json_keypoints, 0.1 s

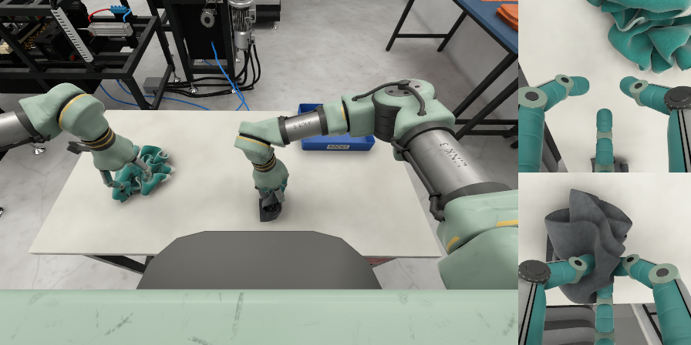R 403 -56 909, -6 -28 -96, -18 -94 29, 10, tips 0 -17 144, 9 6 143, -9 5 142. L 416 345 983, 0 0 -100, 91 42 0, 36, tips 0 26 147, 23 -13 146, -22 -13 147. Base. Head 0 57. Camera 96 2 1506, 54 0 -84, 0 -100 0
{"right": {"points": [410.3, -22.2, 1024.1, 405.2, -42.4, 905.0, 399.8, -70.4, 913.7], "thumb": [0.0, -17.2, 143.6], "index": [9.2, 6.2, 143.1], "middle": [-9.0, 5.3, 142.4]}, "left": {"points": [415.6, 345.4, 1103.3, 441.3, 356.9, 983.3, 390.2, 333.3, 983.3], "thumb": [0.0, 26.2, 146.8], "index": [22.6, -13.2, 146.2], "middle": [-22.4, -13.2, 146.8]}, "base": [0.0, 0.0, 0.000], "head": [0.000, 1.000]}

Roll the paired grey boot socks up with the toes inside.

{"right": {"points": [421.2, 46.2, 1021.6, 410.5, -7.2, 913.8, 406.2, -29.5, 928.7], "thumb": [0.0, 2.0, 133.0], "index": [-14.2, -8.3, 124.6], "middle": [14.2, -7.6, 125.0]}, "left": {"points": [415.3, 345.4, 1103.3, 441.2, 357.1, 983.3, 389.9, 333.4, 983.2], "thumb": [0.0, 26.3, 146.8], "index": [22.8, -13.2, 146.2], "middle": [-22.3, -13.2, 146.9]}, "base": [-0.2, -0.2, 0.000]}
